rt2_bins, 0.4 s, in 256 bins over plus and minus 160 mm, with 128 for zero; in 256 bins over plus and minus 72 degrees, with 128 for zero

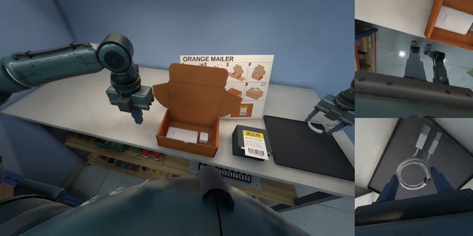R 563 -479 92, 9 -10 -99, -71 -70 0, 69. L 359 199 190, 0 0 -100, -1 -100 0, 0. Base. Camera 107 17 509, 66 14 -74, 21 -98 0

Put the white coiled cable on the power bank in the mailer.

0 93 169 163 129 128 193 119 128 128 128 128 128 128 254 128 128 128
